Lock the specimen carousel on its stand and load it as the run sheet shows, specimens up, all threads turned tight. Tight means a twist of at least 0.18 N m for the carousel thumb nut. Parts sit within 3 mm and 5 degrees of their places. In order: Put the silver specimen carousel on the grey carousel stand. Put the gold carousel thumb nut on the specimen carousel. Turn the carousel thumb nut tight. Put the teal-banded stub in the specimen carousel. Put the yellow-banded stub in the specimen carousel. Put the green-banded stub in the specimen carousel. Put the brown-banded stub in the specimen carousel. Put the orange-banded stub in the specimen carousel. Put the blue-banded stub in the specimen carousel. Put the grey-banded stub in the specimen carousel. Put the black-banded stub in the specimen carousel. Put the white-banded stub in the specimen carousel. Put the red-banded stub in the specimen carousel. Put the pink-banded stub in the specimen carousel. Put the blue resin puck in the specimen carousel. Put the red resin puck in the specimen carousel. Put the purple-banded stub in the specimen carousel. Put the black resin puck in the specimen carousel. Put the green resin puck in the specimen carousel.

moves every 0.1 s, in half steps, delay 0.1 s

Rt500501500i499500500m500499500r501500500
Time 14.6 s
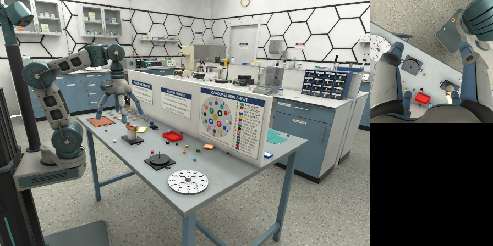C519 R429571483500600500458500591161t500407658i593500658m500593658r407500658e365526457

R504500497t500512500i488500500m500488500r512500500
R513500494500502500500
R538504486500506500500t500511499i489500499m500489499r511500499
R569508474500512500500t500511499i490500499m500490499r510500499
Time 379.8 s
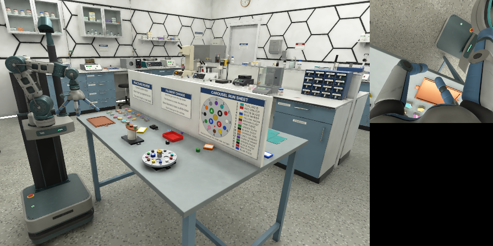C519 R322606599500600500466500594031t500475657i624500638m500525657r376500638e256526576

B487500484
B481500477
B475501471
B470501464
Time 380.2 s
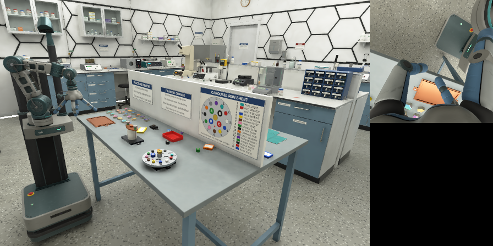C519 R317606599500600500471500596031t500475657i624500638m500525657r376500638e250526580

B465501459
B460502454
R500500500 B455502448
B450503443
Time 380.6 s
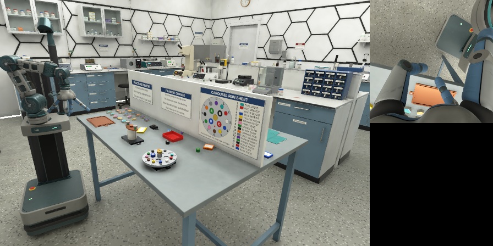C519 R303606602500600500484500599031t500475657i624500638m500525657r376500638e236526591

B446503439
B442503434
B439504431
R500500500 B436504426
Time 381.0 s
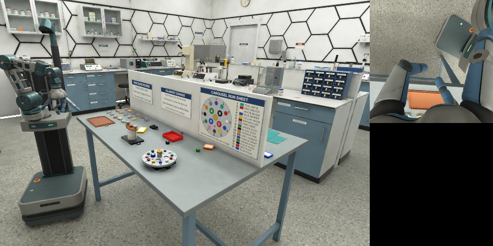C519 R284606609500600500503500600031t500475657i624500638m500525657r376500638e217526611

B433505424
R500500500 B431505422
B430506420
B429506419
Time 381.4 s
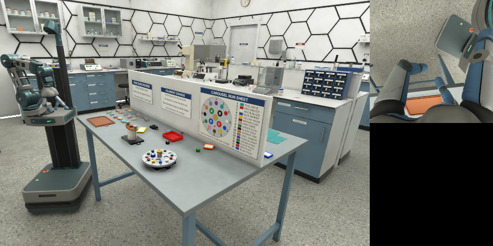C519 R263606623500600500527500596031t500475657i624500638m500525657r376500638e198526641

B428506419
B428506420
B428506419
B429506420
